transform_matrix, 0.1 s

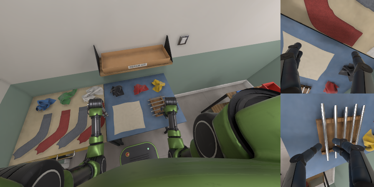R 382 -303 854, 37 0 -93, 93 6 37, 27, tips 0 -22 145, 12 21 147, -12 21 147. L 510 221 913, 0 0 -100, 94 35 0, 126, tips 0 75 145, 12 -74 147, -12 -74 147. Base. Camera 99 -16 1730, 51 -12 -85, -23 -97 0
right matrix: -0.059 0.927 0.370 0.382 0.998 0.062 0.002 -0.303 -0.021 0.369 -0.929 0.854; gripper: 0.027; thumb: 0.000 -0.022 0.145; index: 0.012 0.021 0.147; middle: -0.012 0.021 0.147
left matrix: -0.347 0.938 0.003 0.510 0.938 0.347 -0.003 0.221 -0.004 0.002 -1.000 0.913; gripper: 0.126; thumb: 0.000 0.075 0.145; index: 0.012 -0.074 0.147; middle: -0.012 -0.074 0.147
base: 0.000 0.000 0.000

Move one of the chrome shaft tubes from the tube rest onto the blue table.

right matrix: -0.060 0.946 0.319 0.390 0.998 0.061 0.006 -0.303 -0.014 0.319 -0.948 0.829; index: 0.012 0.022 0.147; middle: -0.012 0.022 0.147
left matrix: -0.347 0.938 0.003 0.510 0.938 0.347 -0.004 0.221 -0.004 0.002 -1.000 0.913
